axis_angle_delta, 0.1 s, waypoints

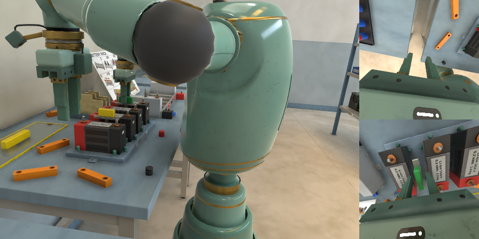R 400 -162 127, 0 0 -100, 0 100 0, 34. L 329 385 234, 0 -1 -100, 1 -100 1, 34. Base. Camera 46 879 397, 12 -95 -30, -99 -15 5

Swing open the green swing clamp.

right position: -0.1 0.0 0.0; rotation: -0.08 0.45 -0.89 0.9; gripper: 3.9
left position: 0.0 0.0 0.0
base: 0.0 0.0 0.0
